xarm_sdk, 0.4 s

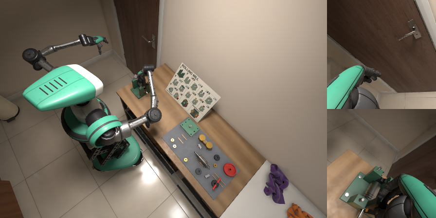R 473 62 166, 1 -22 -98, 1 98 -22, 10, tips 15 35 124, 21 60 126, 3 61 125, -12 89 124, -28 96 106. L 384 485 258, 18 11 -98, -85 -48 -21, 96, tips 15 12 123, 21 -106 124, 4 -106 125, -13 -107 122, -28 -104 102. Base. Camera 46 -585 1187, 35 31 -88, 76 -64 7
right.set_servo_cartesian([472.7, 62.3, 166.4, -167.5, 0.9, 179.4])
right.set_gripper_position(93)
right.move_thumb(15.0, 35.0, 124.3)
right.move_index(20.8, 60.0, 125.9)
right.move_middle(3.5, 60.8, 125.1)
right.move_ring(-12.3, 88.6, 123.9)
right.move_little(-27.6, 96.3, 106.1)
left.set_servo_cartesian([383.9, 485.0, 257.9, -167.9, 0.4, -60.4])
left.set_gripper_position(850)
left.move_thumb(15.1, 12.0, 123.1)
left.move_index(21.1, -105.7, 124.2)
left.move_middle(4.0, -106.2, 125.3)
left.move_ring(-12.5, -106.9, 121.5)
left.move_little(-28.1, -104.4, 102.2)
base.move(0.0, 0.0, 0.0)

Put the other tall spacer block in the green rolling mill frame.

right.set_servo_cartesian([475.3, 62.6, 163.1, -167.4, 0.9, 179.4])
right.set_gripper_position(0)
right.move_thumb(16.9, 47.8, 120.3)
right.move_index(20.9, 52.5, 124.0)
right.move_middle(3.8, 56.8, 123.5)
right.move_ring(-12.4, 88.8, 123.9)
right.move_little(-27.5, 96.3, 106.1)
left.set_servo_cartesian([383.8, 485.0, 257.8, -167.9, 0.4, -60.4])
base.move(0.0, 0.1, 0.0)
